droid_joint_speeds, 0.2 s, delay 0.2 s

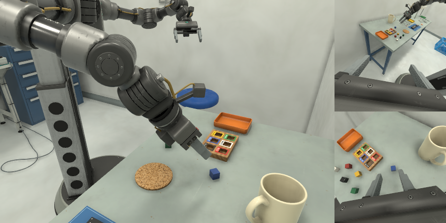R joints 84 113 -105 103 -32 9 -107, 328 -682 100, 61 6 -79, 14 -99 3, 46. L joints 73 27 -58 89 -67 23 -126, 541 15 239, -16 -85 -50, -98 19 1, 110. Torso joints 720. Camera 150 -1089 416, 21 87 -45, 97 -25 -2

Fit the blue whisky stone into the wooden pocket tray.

[0.00, -0.11, -0.10, -0.06, 0.05, -0.10, 0.11, 0.58, 0.00, 0.00, 0.00, 0.00, 0.00, 0.00, 0.00, 0.00, -0.001]
